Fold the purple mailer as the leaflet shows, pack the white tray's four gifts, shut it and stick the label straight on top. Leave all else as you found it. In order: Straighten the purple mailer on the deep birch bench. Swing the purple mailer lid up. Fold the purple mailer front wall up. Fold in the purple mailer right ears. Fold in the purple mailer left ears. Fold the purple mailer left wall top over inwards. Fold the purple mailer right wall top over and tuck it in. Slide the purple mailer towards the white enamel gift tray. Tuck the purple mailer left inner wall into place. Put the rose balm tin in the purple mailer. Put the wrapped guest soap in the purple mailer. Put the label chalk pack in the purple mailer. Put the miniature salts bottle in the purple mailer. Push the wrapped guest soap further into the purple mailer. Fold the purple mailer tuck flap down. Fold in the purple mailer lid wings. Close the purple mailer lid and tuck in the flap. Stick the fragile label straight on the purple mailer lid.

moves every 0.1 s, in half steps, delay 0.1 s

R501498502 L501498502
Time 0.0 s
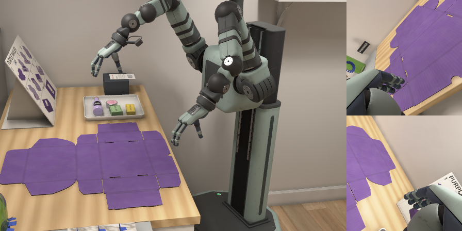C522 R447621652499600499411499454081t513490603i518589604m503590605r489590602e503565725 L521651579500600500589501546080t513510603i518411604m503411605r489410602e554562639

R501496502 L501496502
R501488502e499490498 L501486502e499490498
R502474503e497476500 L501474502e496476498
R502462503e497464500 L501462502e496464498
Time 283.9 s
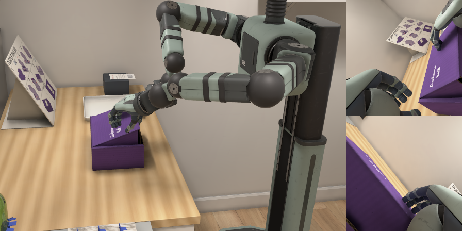C522 R469649607465593493408464482070t512498604i518581605m504582605r490577602e504566660 L471633558474595517579531447021t512478604i518444605m503444605r489443602e562580503

R513502508503504490500i500501500r500501500 Li500505500m500505500r500504500
R512502506502502489500t500500501 Lt500497501i500505500m500505500r500506500
R509500506502500489500t500499500i499500500m500501500r500501500 Lt500497501i500505500m500505500r500506500
R509500506502500486500t500498499r500501500 Lt500496500i500505500m500505500r500505500
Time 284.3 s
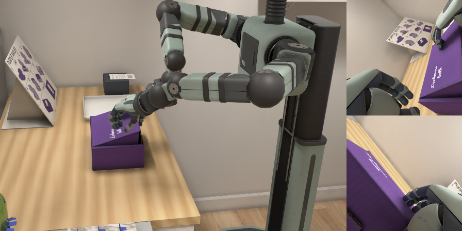C522 R471649608472596495406472482075t512497605i518584605m504585605r490580602e504565661 L471633558474595517579531447009t513473605i518451606m503452606r489451602e562580503

R511504505502500486500t500495499i500502501m500504500r500505500 Lt500494500i500506500m500506500r500506500
R510510503502500489500t500493498i500502500m500506500r500511500 Lt500494500i500506500m500506500r500506500
R508514504501500492500i500503499m499505500 Lt500495500i500505500
R507516503500500490500i500503499m499504500r500506500e495516506 Lt500494499
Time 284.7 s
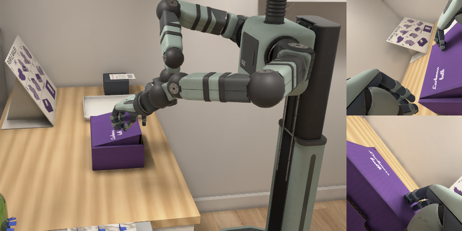C522 R473651608479598496404478482081t512492604i518587605m504591605r490589602e503565662 L471633558474595517579531447000t513468605i518456606m503457606r489456603e562580503

R507514503501500492500m499501500r500501500e496514508 Lt501491497i500506498m500503499
Rt501499500m500499500 Lt502480492i499512495m500506497
R502502503 Lt503479491i499513495
Rm500497501 Lt501491497i499505498m501502499
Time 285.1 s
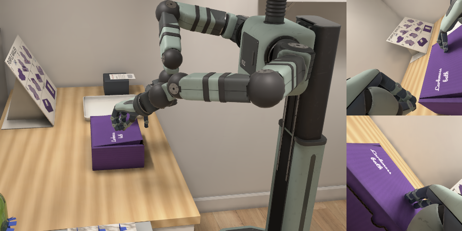C522 R473653608482598497403482482081t513490603i517591604m503593604r490591602e503567663 L471633558474595517579531447000t511463604i517460605m503460605r489457602e562580503

Rm500496501 Lt502499500i501500500m501499500
hold
Ri501499500m500495501 Lt501498499i501502499
hold
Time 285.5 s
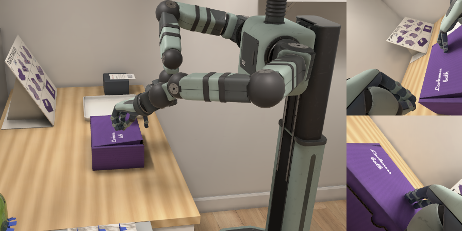C522 R473653608482598497403482482081t513490603i518590604m503593604r490591602e503567663 L471633558474595517579531447000t512464604i519457606m504458605r489457602e562580503

Rm500494501
R502504503i500499500
R504510502m500494501 Lm500501499
R504512502
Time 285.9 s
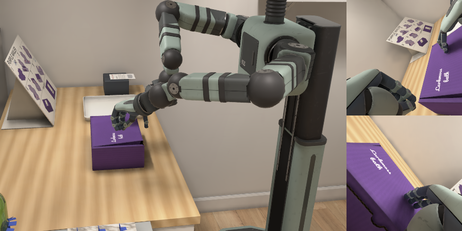C522 R473654608482598497403482482081t513490603i518589604m503591605r490591602e503567663 L471633558474595517579531447000t512464604i519457605m504458605r489457602e562580503

R504512502m500494501
R504512502
R504512502
R502510503m500495502
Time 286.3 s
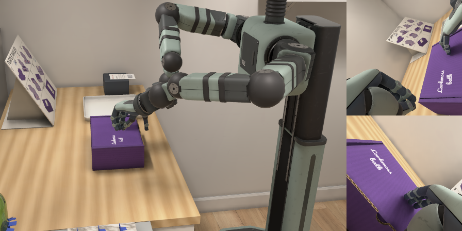C522 R474656608481598497404481482081t513490603i518589604m503590604r490591602e503569662 L471633558474595517579531447000t512464604i519457605m503458605r489457602e562580503

hold
hold
hold
R504456519m501495502
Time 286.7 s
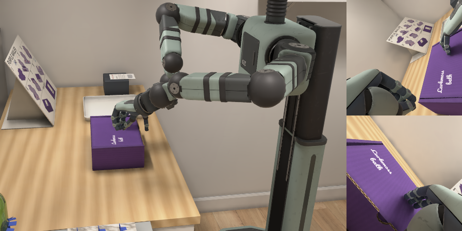C522 R474656608480598497404480482081t513490603i518589604m503590605r490591602e503569662 L471633558474595517579531447000t512464604i519457605m503458605r489457602e562580503

R508408543m501495502
R506398574498500501500m501500500e516430592
R507428603498500504500m500503499e518456622
R502458624495500506500e526484648
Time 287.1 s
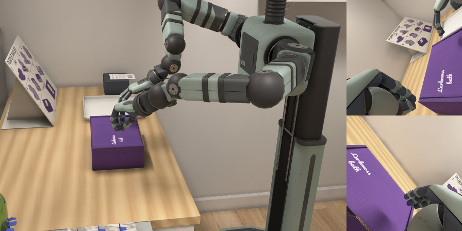C522 R475639622480598496404480482081t513490603i518589604m504587606r490591602e506556680 L471633557474595518579531447000t512464604i519457605m503458605r489457602e562580503

R497482632496500508500m499503499e539510666
R496492630496498508500
R496492626496498508500
R498492622496498508500
